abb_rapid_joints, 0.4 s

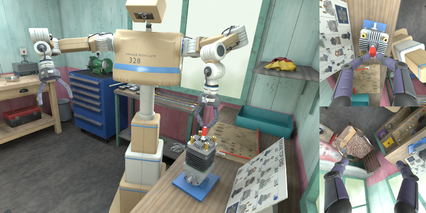R joints 62 70 -46 107 -84 3 15, 406 -372 1211, 30 33 -89, -35 91 22, 120, tips 0 -68 146, 0 68 147. L joints 110 37 -123 90 -70 16 -150, 427 331 1164, 0 1 -100, -36 -93 -1, 12, tips 0 16 145, 0 -12 145. Torso joints 745. Base. Camera 1174 189 1519, -93 -8 -36, -11 99 6
T_ROB_R: MoveAbsJ [62.4,69.8,-46.0,106.7,-83.7,2.7,15.1], vmax, fine, tool0;
T_ROB_R: g_MoveTo 119.5;
T_ROB_R: Set_thumb [0.0,-68.4,145.9];
T_ROB_R: Set_index [0.0,67.7,146.9];
T_ROB_L: MoveAbsJ [109.7,36.8,-122.7,89.9,-69.7,15.6,-149.8], vmax, fine, tool0;
T_ROB_L: g_MoveTo 11.8;
T_ROB_L: Set_thumb [0.0,16.2,145.3];
T_ROB_L: Set_index [0.0,-12.2,144.8];
Set_torso [745.1];
Set_base [0.0,0.0,0.0];

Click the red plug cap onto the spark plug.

T_ROB_R: MoveAbsJ [62.0,70.6,-45.7,107.5,-83.3,3.1,15.2], vmax, fine, tool0;
T_ROB_R: Set_index [0.0,67.4,147.0];
T_ROB_L: MoveAbsJ [113.3,35.3,-117.9,98.9,-73.7,16.2,-139.8], vmax, fine, tool0;
T_ROB_L: g_MoveTo 61.4;
T_ROB_L: Set_thumb [0.0,39.1,146.0];
T_ROB_L: Set_index [0.0,-38.5,146.7];
Set_base [0.2,0.0,0.0];
